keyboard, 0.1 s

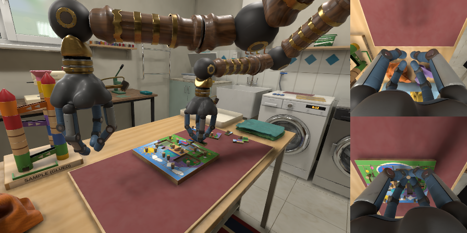R 111 300 670, 0 100 1, 0 1 -100, 7, tips 0 -14 179, 13 0 179, 0 13 179, -14 0 178. L -215 207 395, 0 100 0, 100 0 -1, 22, tips 0 20 179, 21 0 179, 0 -21 179, -21 0 179. Camera 388, 1 30 95, 100 -3 0

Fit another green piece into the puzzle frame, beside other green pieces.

R> f5 s1 x7 thumb 0 -2 1 index 2 0 2 middle 1 2 1 ring -3 0 1 L> x1
